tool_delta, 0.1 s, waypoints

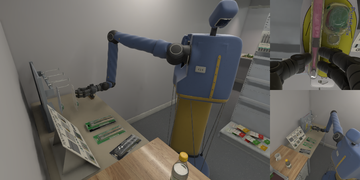R -472 558 1091, -79 -1 -61, 61 0 -79, 9, tips 0 -17 176, 15 15 178, -15 15 178. Base. Camera 1582, 1 43 90, 100 -2 0

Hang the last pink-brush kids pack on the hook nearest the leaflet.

R497499502500501500491t500518492i500485494m500486494 B500500500
